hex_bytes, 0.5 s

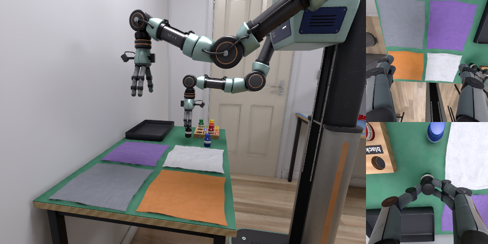R 37 282 1050, 0 100 0, -18 0 -98, 18, tips 0 -17 145, 12 18 146, -12 17 146. L -144 71 759, 0 100 0, 17 0 99, 126, tips 0 75 145, 12 -74 147, -12 -74 147. Base. Camera 386, 0 24 97, 100 -2 0

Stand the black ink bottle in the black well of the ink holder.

9194CA739800800800F9A8008008008008008008008008007FF802800800800800000800800800800800800800800800800800800
